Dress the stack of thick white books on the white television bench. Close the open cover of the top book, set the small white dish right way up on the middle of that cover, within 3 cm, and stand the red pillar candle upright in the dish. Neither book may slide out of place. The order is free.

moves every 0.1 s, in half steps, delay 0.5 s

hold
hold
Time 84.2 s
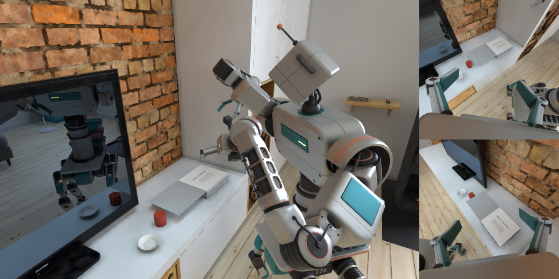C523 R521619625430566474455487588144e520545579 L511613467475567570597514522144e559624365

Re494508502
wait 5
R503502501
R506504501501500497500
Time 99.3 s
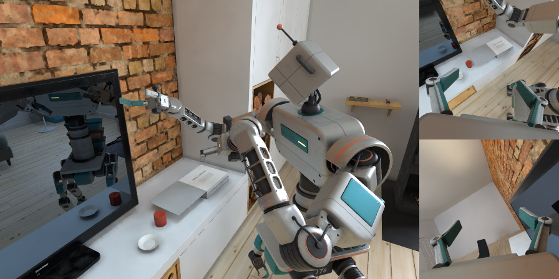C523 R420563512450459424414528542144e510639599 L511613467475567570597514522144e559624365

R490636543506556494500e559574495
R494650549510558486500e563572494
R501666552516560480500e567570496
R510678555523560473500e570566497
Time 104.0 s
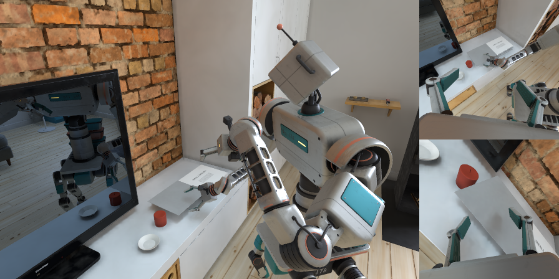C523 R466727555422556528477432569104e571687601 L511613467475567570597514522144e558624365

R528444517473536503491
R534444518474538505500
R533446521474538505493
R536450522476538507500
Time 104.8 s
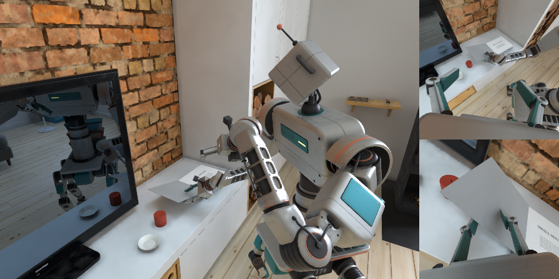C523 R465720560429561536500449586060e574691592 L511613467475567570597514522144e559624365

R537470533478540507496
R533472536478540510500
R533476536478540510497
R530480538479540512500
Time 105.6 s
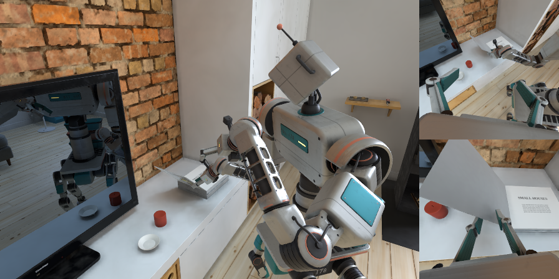C523 R478705570443568546545479587038e586696571 L511613467475567570597514522144e558624365

R531480554479536519500
R533480557478534522500
R535480561478532524503
R537486567478532524500e533500514
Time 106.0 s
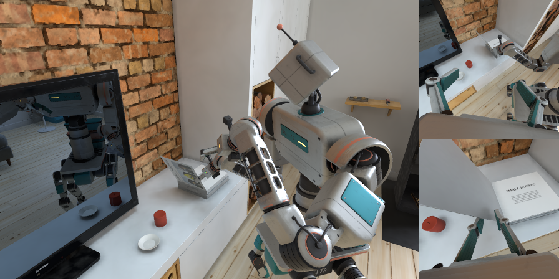C523 R483702577450571549566494575031e588696562 L511613467475567570597514522144e558624365

R538492568478532524507e537500526
R539500573478532524500e542498537
R541506573478532524500e552496549
R546512580479530526500e568492558
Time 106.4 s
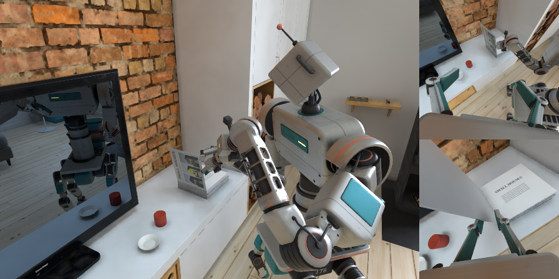C523 R489698587453573550580511559031e591695557 L511613467475567570597514522144e559624365

R548516586478528529504e590482589
R554528592478526529500e617464614
R556536595478524532500e632446616
R558552594478522532500e641426608
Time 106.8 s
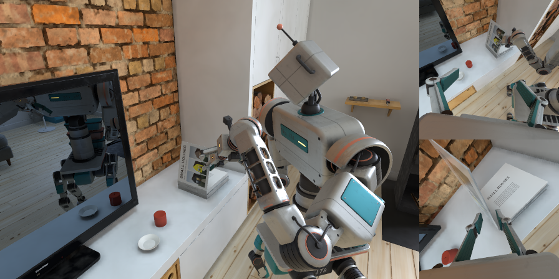C523 R496696599451573549586531539039e598695560 L511613467475567570597514522144e559624365

R557562589476520533500e632420576
R554572582477518530500e616418560
R552576571477516527508e594426541
R546572551483512521500e568444520
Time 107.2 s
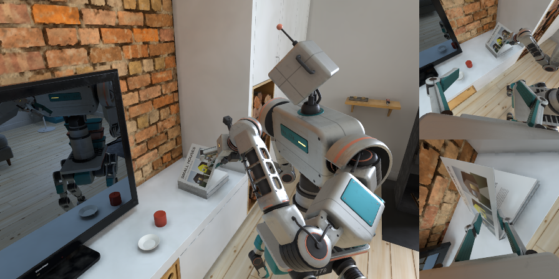C523 R504700613448571548585550518043e612692574 L511613467475567570597513522144e559624365

R540564531488508515500e549458508
R530548513494506509500e534472504
R522534500e521482503
R511524495
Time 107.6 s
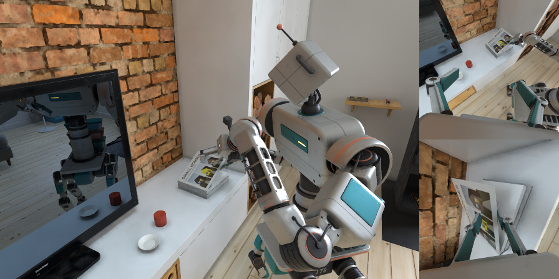C523 R514710629441567544575567499043e635679590 L511613467475567570597514522144e558625365

R507518496500500500500
R503514498
R502512499
R502510499
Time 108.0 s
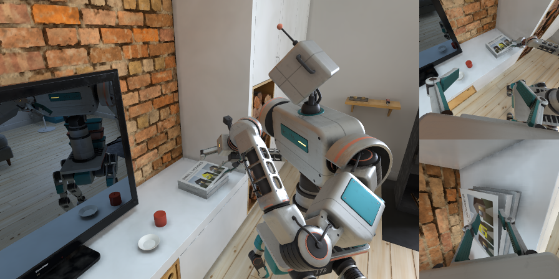C523 R521722636437565542567574488051e645671593 L511613467475567570597514522144e559624365

R502510499
R500508500
R500508500
hold
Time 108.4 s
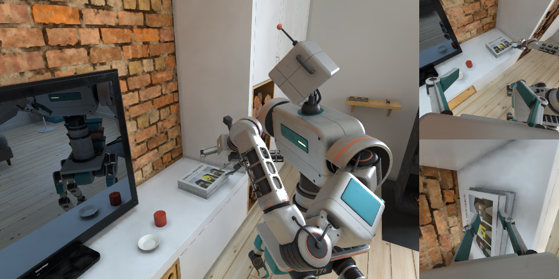C523 R523725636436564542566574487051e646670593 L511613467475567570597514522144e559624365

R500504500
hold
hold
hold
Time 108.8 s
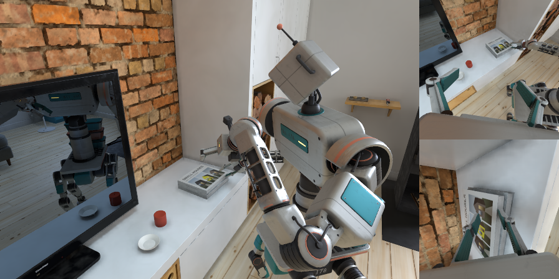C523 R523727636436564542566574487051e646670592 L511613467475567570597514522144e559624365

R505500497
R509500492
R516494484
R517486475500498500500e521484491
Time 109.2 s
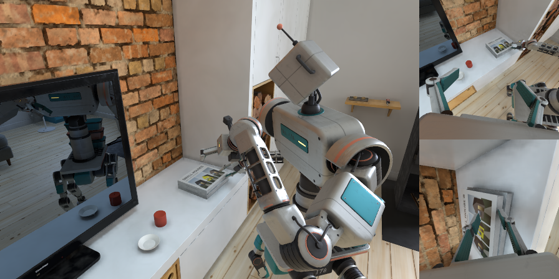C523 R523728636436564542566574487051e646670592 L511613467475567570597514522144e559624365

R510474457504494499500e521484491
R496464440508490497500e514492486
R476458420512482497500
R457456406517476496500
R443462396520470494500
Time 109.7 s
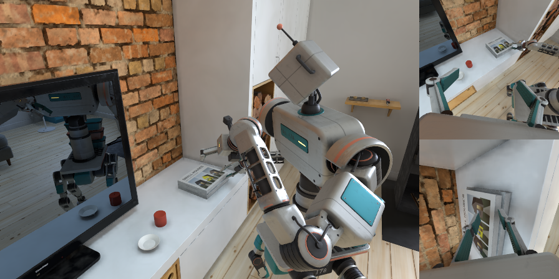C523 R524728634436564542566574487051e647670591 L511613467475567570597514522144e559624365

R435470392523466494503
R430476391523464494503
R430484391523464494512
R427488390523464494500
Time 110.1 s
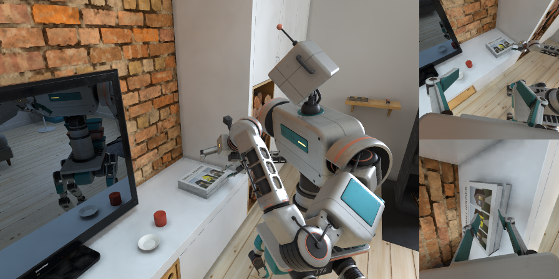C523 R524722625435563541568573494051e650668588 L511613467475567570597514522144e558624365

R427492390523464494510
R425494391522464493500
R425494391522464493511
R425496391523464492500
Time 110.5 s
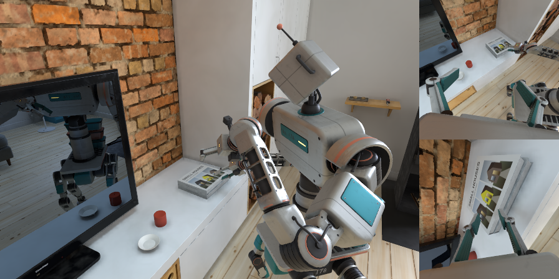C523 R514716606429561537569570517052e644674587 L511613467475567570597514522144e559624365

R425500391524462493510e410542490
R424502392523462494500e406538488
R424504392522464493511e400532487
R423502391522464493500e395528486
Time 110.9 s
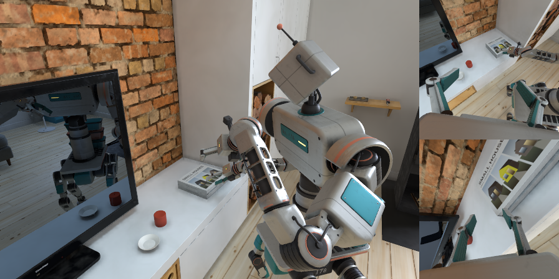C523 R501714586424558529565563542073e632682587 L511613467475567570597514522144e559624365

R424504392523464494511e394522484
R424508392523462494500e394518481
R422508393522464493510e392512478
R422508393522464493500e390506475
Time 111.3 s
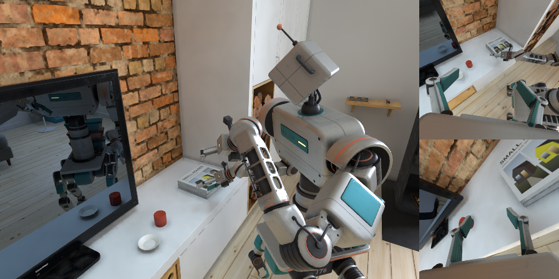C523 R487714567421558521556553564094e616690585 L511613467475567570597514522144e558625365

R422510393522464493509e389500473
R423514395523462492500e390494472
R421514396522462493500
R421516396522462493500
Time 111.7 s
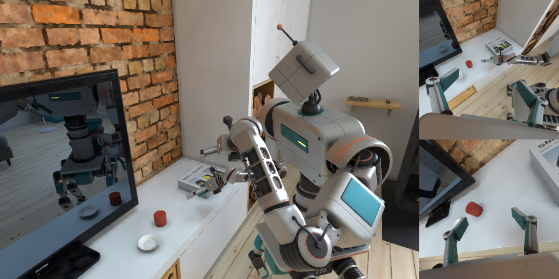C523 R473715548420559513542540582115e597694581 L511613467475567570597514522144e558625365

R421520396522464493500
R421526399522464493500
R421532403520466494503
R426534414517470493500
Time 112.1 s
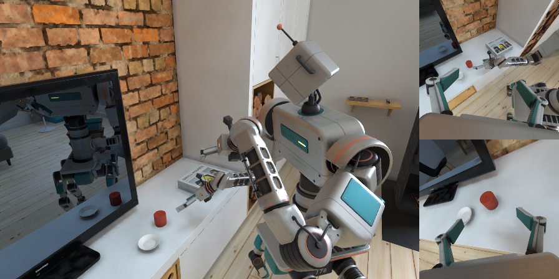C523 R459717529421561504524525594134e577695576 L511613467475567570597514522144e558624365

R436536429513476494500
R452530450508484497500
R469526468503490498500
hold
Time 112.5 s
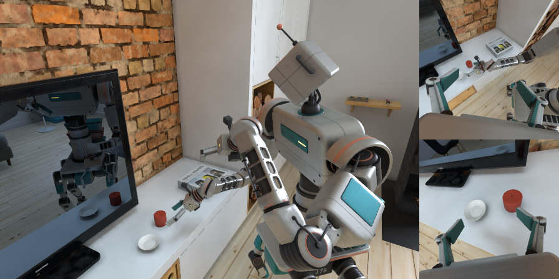C523 R445720511423564497504510599134e557691569 L511613467475567570597514522144e558624365

R494506494
hold
hold
R500502500
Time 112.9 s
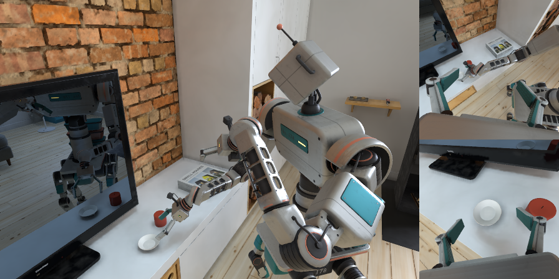C523 R433726498426567492489500599134e542684562 L511613467475567570597514522144e558624365

hold
hold
hold
hold
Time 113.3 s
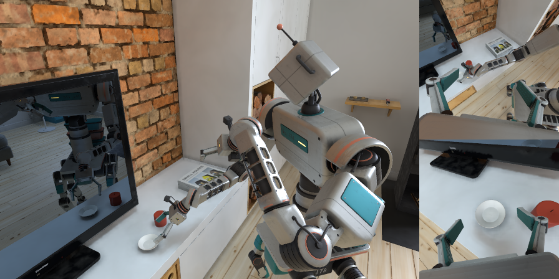C523 R431728496427567491487500599137e540682560 L511613467475567570597514522144e558624365

hold
R502500499
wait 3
R497506499
R492514498
R483526497
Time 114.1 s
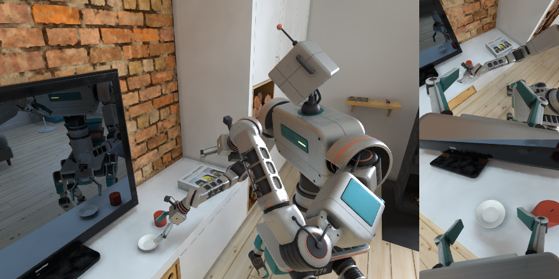C523 R431728496427567490487500599137e540682560 L511613467475567570597514522144e558624365

R476536497
R468546495
R463552495
R465552494
R469546497
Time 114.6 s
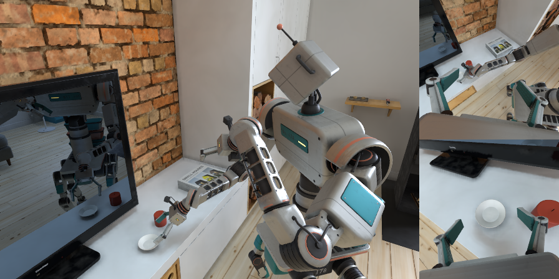C523 R431729496427567491487500599137e540682560 L511613467475567570597514522144e558624365

R476532497
R484522498500500500460
R490512499
R494506499
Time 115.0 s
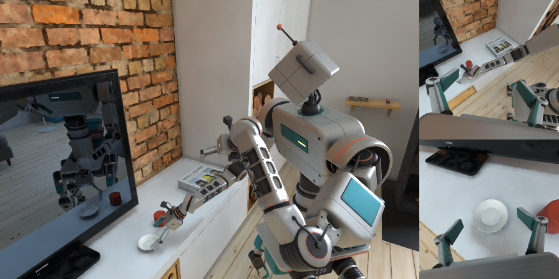C523 R426737495427567491487500599137e536679556 L511613467475567570597514522144e558624365

hold
hold
hold
R501490502
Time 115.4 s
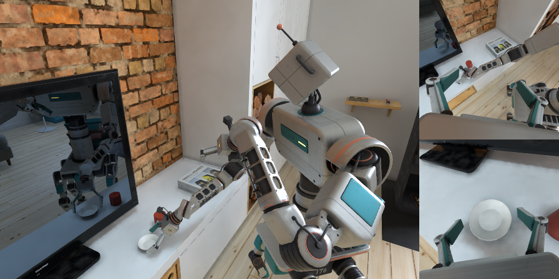C523 R421744494427567491487500599137e531675551 L511613467475567570597514522144e558624365

R504476507500504500500
R508450519498506501500
R514430532498510501500
R523416552500512500500e535532546
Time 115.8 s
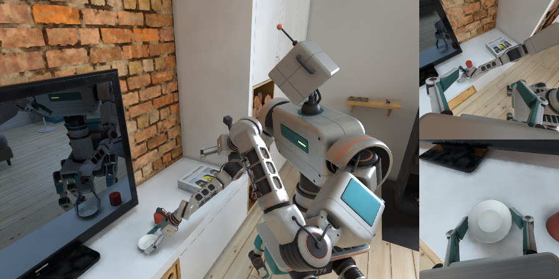C523 R420744494427567491487500599107e531674550 L511613467475567570597514522144e558624365

R530410567500514500500e544536548
R538416585500516500500
R543426597501516502500
R546438606503518501500
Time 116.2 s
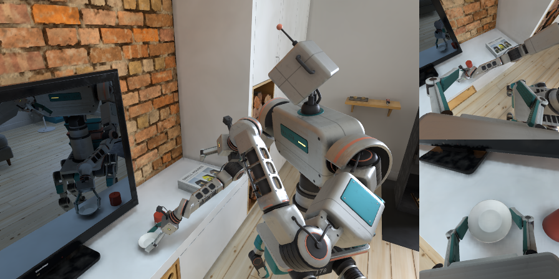C523 R421741495426567492489500599107e532675553 L511613467475567570597514522144e558625365

R550446611503518501500
R552454614502518499500
R551462617500516500500
R552466619500516500500
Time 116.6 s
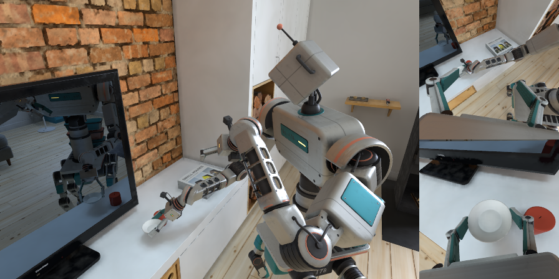C523 R426725506426567496496501600107e539682562 L511613467475567570597514522144e559625365

R554472620500516500500
R555476619502518499500e563512552
R555480619503518501500e565510551
R555484619503518501500e564506553
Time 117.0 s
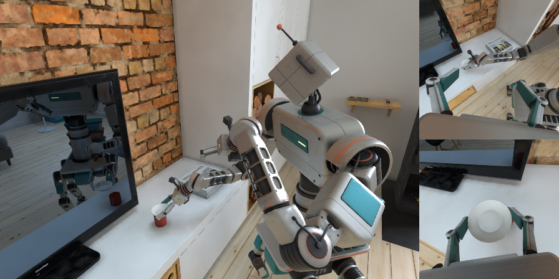C523 R435715525426567504506500600107e549687573 L511613467475567570597514522144e559625365

R555488622503518501500e563502559
R555490622500516500500e564496561
R557492623500516500500
R557496623502516499500
